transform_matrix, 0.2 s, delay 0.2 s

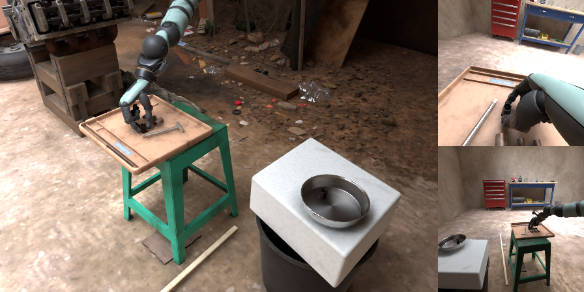R 295 160 421, 6 41 -91, 98 -20 -3, 8, tips 15 29 125, 22 61 126, 5 44 74, -11 40 66, -27 38 59. Base. Camera 741 945 996, -56 -58 -59, -72 70 0
matrix: 0.193 0.980 0.056 0.295 0.889 -0.199 0.413 0.160 0.415 -0.030 -0.909 0.421; gripper: 0.008; thumb: 0.015 0.029 0.125; index: 0.022 0.061 0.126; middle: 0.005 0.044 0.074; ring: -0.011 0.040 0.066; little: -0.027 0.038 0.059
base: 0.000 0.000 0.000

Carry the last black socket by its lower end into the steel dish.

matrix: 0.192 0.980 0.058 0.296 0.889 -0.199 0.412 0.160 0.415 -0.028 -0.909 0.420; gripper: 0.000; thumb: 0.015 0.037 0.123; index: 0.021 0.053 0.124; middle: 0.005 0.044 0.073
